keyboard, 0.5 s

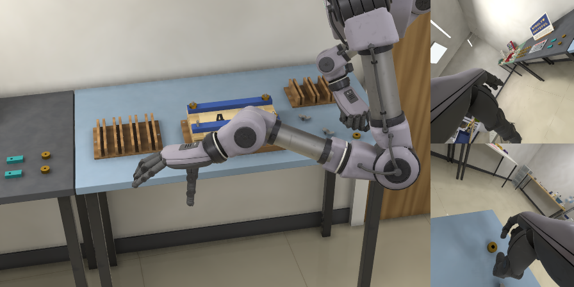R 383 1232 1746, 0 100 0, 64 0 -77, 17, tips 15 24 108, 23 68 109, 5 43 74, -11 40 66, -27 37 60. L -134 954 1149, -41 89 -22, 90 36 -23, 96, tips 15 12 123, 26 -105 124, 5 -106 125, -16 -106 122, -40 -102 103. Base. Camera 1264, -2 59 81, 100 3 0

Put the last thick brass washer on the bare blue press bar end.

R> d3 f4
